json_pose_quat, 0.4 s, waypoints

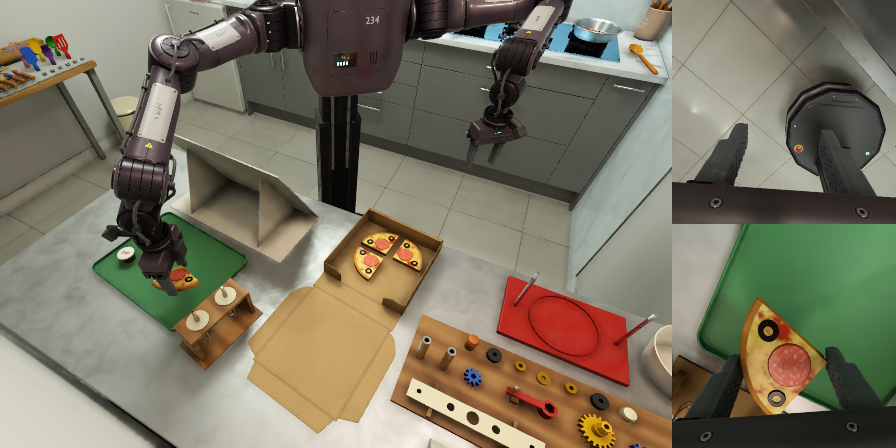R 557 -520 79, 0 0 -100, -98 18 0, 69. L 381 306 152, 0 0 -100, 0 -100 0, 60. Base. Camera 1080 -260 750, -67 14 -73, 21 98 0
{"right": {"position": [0.557, -0.520, 0.079], "rotation": [0.000, -0.639, 0.769, 0.002], "gripper": 0.069}, "left": {"position": [0.381, 0.306, 0.152], "rotation": [0.001, 1.000, -0.001, -0.001], "gripper": 0.060}, "base": [0.000, 0.000, 0.000]}

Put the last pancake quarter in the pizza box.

{"right": {"position": [0.557, -0.469, 0.169], "rotation": [0.001, -0.634, 0.773, 0.002], "gripper": 0.066}, "left": {"position": [0.380, 0.307, 0.152], "rotation": [0.002, 1.000, -0.001, -0.001]}}
